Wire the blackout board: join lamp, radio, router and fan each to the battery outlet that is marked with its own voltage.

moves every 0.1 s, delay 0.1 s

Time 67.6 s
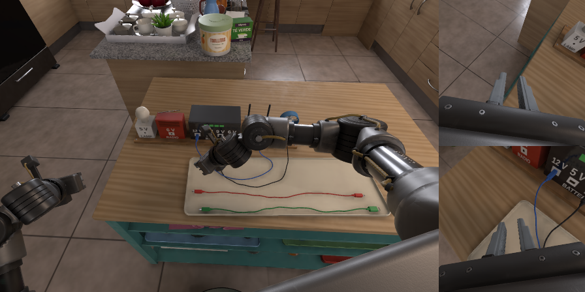C550 R485652364449578536557499582022e585592339 L390642342475571566594500535022e409636246

R505508479500481500500
R504510480500481500500
R504513483500481500500
R503515484500481500500
R503516488500483500500
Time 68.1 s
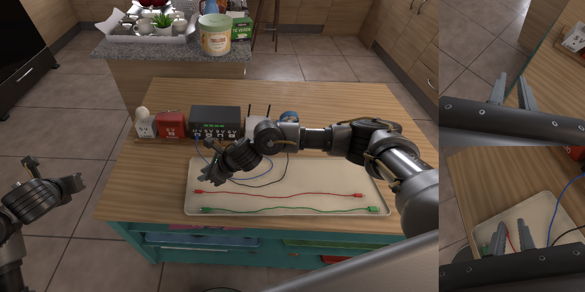C550 R487657354439578516525500597022e591592337 L390642342475571566594500535022e409636246

R502514492499486500500
R501511496499490500500
R501507498500494500500
hold
R500501500500499500500
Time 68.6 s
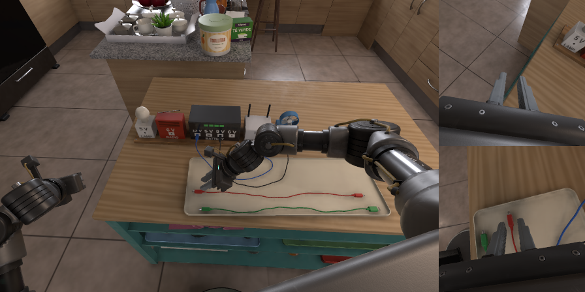C550 R488663349437578501502500600022e591593337 L390642342475571566594500535022e409636246

R500500500
hold
hold
R497502499
R494506498
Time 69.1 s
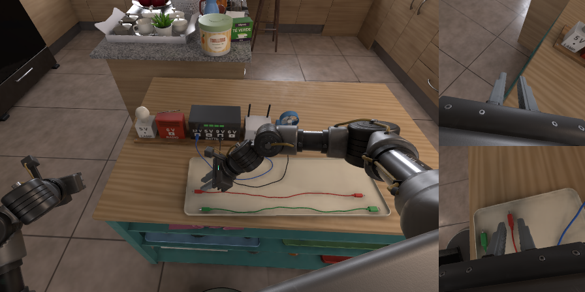C550 R488663349437578501501500600022e591593337 L390642342475571566594500535022e409636246

R491511497
R490514498
R492515498
R494513499
R498510500
